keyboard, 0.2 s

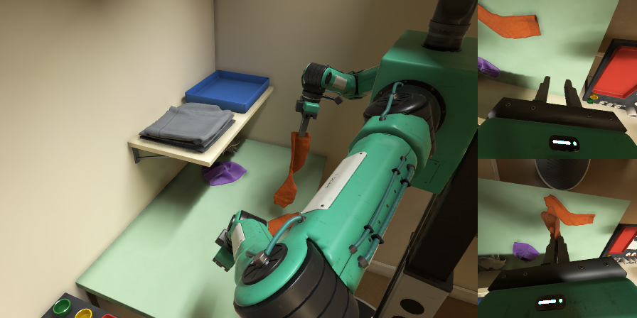R 237 551 981, -15 98 -15, -7 -16 -99, 4. L -27 703 552, -27 90 35, -52 17 -84, 30. Base. Camera 953, 1 56 83, 100 -2 0

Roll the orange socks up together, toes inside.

R> d8 f3 s10 q3 l2
